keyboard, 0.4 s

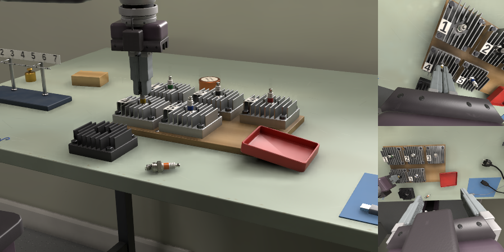R 115 102 915, 0 100 0, 94 0 -34, 94. L -95 302 1029, 0 100 0, 97 0 -26, 5. Camera 379, -1 35 94, 100 3 0

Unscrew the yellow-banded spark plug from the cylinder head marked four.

L> s1 q7 x2
